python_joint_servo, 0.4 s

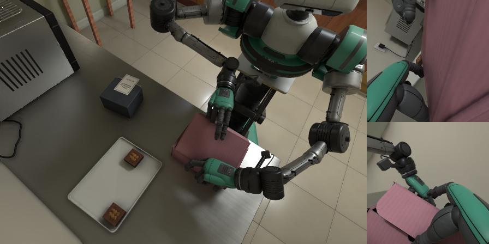R joints 99 49 -99 136 4 -67 99, 501 -11 1022, 60 30 -75, 74 15 65, 96, tips 16 -14 123, 24 103 125, 7 106 125, -10 40 66, -21 39 60. L joints 72 19 -45 64 89 -69 -67, 645 19 949, 27 -24 -93, 1 97 -24, 95, tips 15 8 124, 22 -102 126, 6 -102 125, -10 -40 67, -21 -39 59. Torso joints 224. Base. Camera 851 20 1586, -46 -22 -86, -56 83 8
right.servo_j([1.723, 0.853, -1.731, 2.370, 0.062, -1.167, 1.735])
right.gripper.move(0.096)
right.move_thumb(0.016, -0.014, 0.123)
right.move_index(0.024, 0.103, 0.125)
right.move_middle(0.007, 0.106, 0.125)
right.move_ring(-0.010, 0.040, 0.066)
right.move_little(-0.021, 0.039, 0.060)
left.servo_j([1.254, 0.334, -0.778, 1.110, 1.546, -1.212, -1.175])
left.gripper.move(0.095)
left.move_thumb(0.015, 0.008, 0.124)
left.move_index(0.022, -0.102, 0.126)
left.move_middle(0.006, -0.102, 0.125)
left.move_ring(-0.010, -0.040, 0.067)
left.move_little(-0.021, -0.039, 0.059)
torso.move(0.224)
base.move(0.000, 0.000, 0.000)

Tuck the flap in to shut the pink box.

right.servo_j([1.680, 0.845, -1.748, 2.340, -0.179, -1.171, 1.769])
right.gripper.move(0.093)
right.move_thumb(0.014, -0.004, 0.125)
right.move_index(0.024, 0.105, 0.125)
right.move_middle(0.006, 0.106, 0.125)
right.move_ring(-0.010, 0.039, 0.066)
left.servo_j([1.250, 0.336, -0.778, 1.115, 1.547, -1.212, -1.180])
left.move_thumb(0.015, 0.009, 0.125)
left.move_index(0.025, -0.101, 0.126)
left.move_ring(-0.010, -0.040, 0.066)
left.move_little(-0.022, -0.039, 0.060)
